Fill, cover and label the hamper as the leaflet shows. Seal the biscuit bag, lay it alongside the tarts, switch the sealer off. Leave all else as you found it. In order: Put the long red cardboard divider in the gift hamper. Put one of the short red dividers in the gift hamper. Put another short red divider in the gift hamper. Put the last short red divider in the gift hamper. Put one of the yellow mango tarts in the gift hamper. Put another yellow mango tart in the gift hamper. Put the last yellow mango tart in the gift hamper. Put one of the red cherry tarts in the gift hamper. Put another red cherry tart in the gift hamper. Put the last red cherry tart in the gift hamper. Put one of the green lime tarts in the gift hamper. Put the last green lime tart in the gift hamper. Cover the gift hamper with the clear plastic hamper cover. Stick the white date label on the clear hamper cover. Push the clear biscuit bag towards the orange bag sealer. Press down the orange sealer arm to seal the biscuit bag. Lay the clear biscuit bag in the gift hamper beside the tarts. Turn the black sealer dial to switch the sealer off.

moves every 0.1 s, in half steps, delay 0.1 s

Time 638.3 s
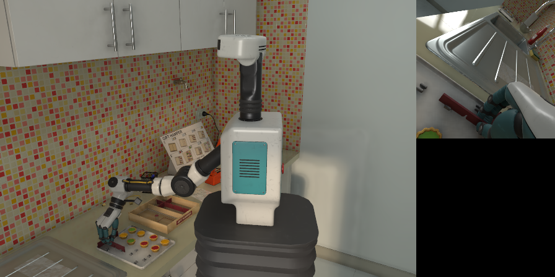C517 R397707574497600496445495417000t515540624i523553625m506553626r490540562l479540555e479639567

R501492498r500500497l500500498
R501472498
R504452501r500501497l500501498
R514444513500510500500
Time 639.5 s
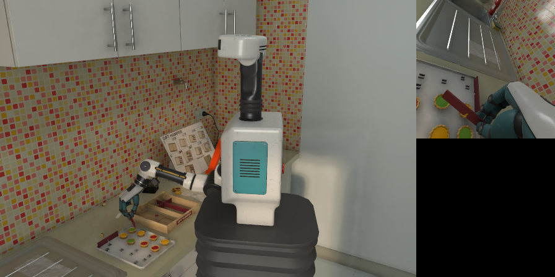C517 R418690603495600498410495457000t515540624i523554625m506552626r490542556l478541551e514650586

R567484587500546500500
R569492587500548500500
R569494587502548501500
R567498587502546501500
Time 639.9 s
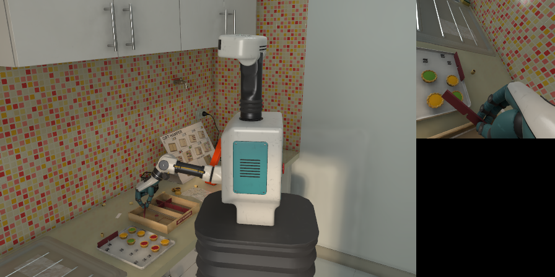C517 R431689621495600499401495489000t515540624i523554625m506552626r490542556l478541551e533644599

R568500585500546500500
R570504586500548500500
R570506586500548500500
R568506585500546500500
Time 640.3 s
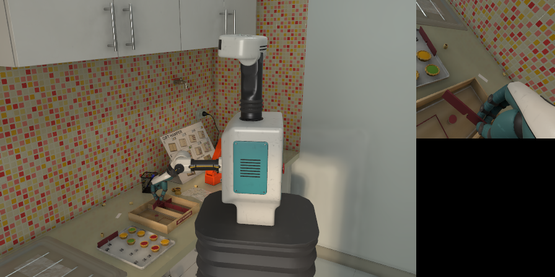C517 R445690639494600501402494521000t515540624i523554625m506552626r490542556l478541551e547633609

R568508585500548500500
R562506578502546501500
R554510565502542501500
R532518541500528500500
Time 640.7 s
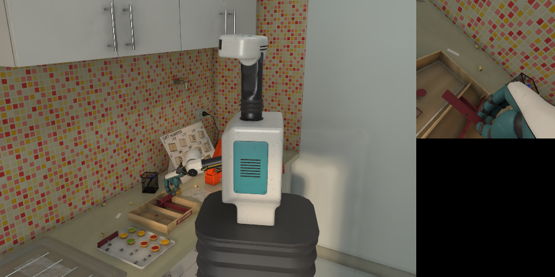C517 R458691655495600503413494549000t515540624i523554625m506552626r490542556l478541551e554624614

R517526519500514500500
R503518503
R501506498
hold
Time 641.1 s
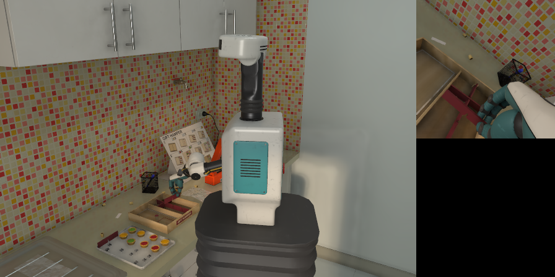C517 R460695658495600503416494555000t515540624i523554625m506552626r490542556l478541551e554627612

hold
hold
R499500497503496499500
R499504496504490499500
R498506493504484499500
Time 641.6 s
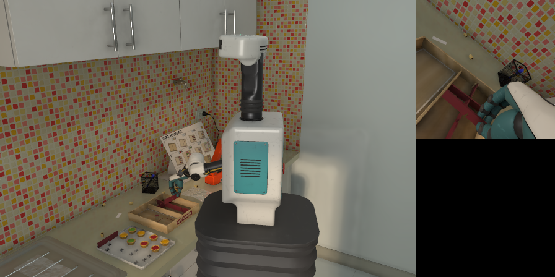C517 R460696657495600505414493551000t515540624i523554625m506552626r490542556l478541551e554628611

R500508494504486501500
R499510497
R501512498
R501508498
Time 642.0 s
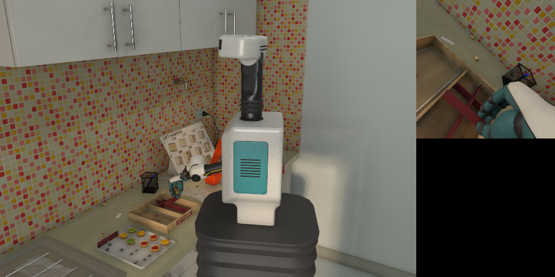C517 R460699657494600506412492546000t515540624i523554625m506552626r490542556l478541551e554629610

R502506501
R501506503t500511497r500501499
R502508501
R501508498
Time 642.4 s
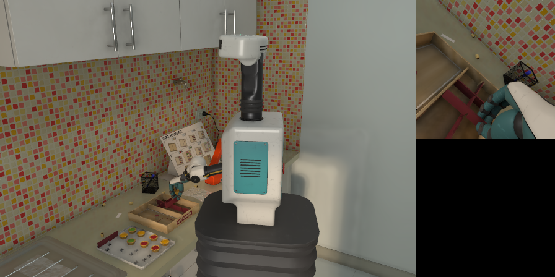C517 R460701658494600506412492546000t515540624i523554625m506552626r490543556l478541551e553631609

R501510498
R501510498
R501510498
R501510498
